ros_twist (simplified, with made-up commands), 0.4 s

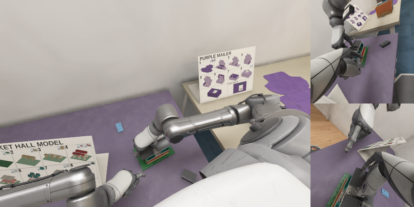R 381 -156 119, 5 -2 -100, 12 99 -2, 40, tips 12 10 134, 17 84 135, 7 49 68, -12 47 60. L 272 -33 128, -8 -6 -99, -50 87 -1, 0, tips 27 -85 102, 31 -119 131, 5 -43 71, -11 -40 63. Base. Camera 120 -43 778, 55 -36 -75, -54 -84 0

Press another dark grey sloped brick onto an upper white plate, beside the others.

right_twist: {linear: {x: 0.000, y: 0.000, z: 0.000}, angular: {x: 0.00, y: 0.00, z: 0.00}}
right_gripper: {position: 0.044}
right_thumb: {thumb_x: -0.004, thumb_y: -0.041, thumb_z: 0.003}
right_index: {index_x: -0.003, index_y: 0.039, index_z: 0.005}
right_middle: {middle_x: 0.000, middle_y: 0.000, middle_z: 0.000}
right_ring: {ring_x: 0.000, ring_y: 0.000, ring_z: 0.000}
left_twist: {linear: {x: 0.000, y: 0.000, z: 0.000}, angular: {x: 0.00, y: 0.00, z: 0.00}}
left_gripper: {position: 0.000}
left_thumb: {thumb_x: 0.000, thumb_y: 0.000, thumb_z: 0.000}
left_index: {index_x: 0.000, index_y: 0.000, index_z: 0.000}
left_middle: {middle_x: 0.000, middle_y: 0.000, middle_z: 0.000}
left_ring: {ring_x: 0.000, ring_y: 0.000, ring_z: 0.000}
cmd_vel: {linear: {x: 0.000, y: 0.000}, angular: {z: 0.000}}
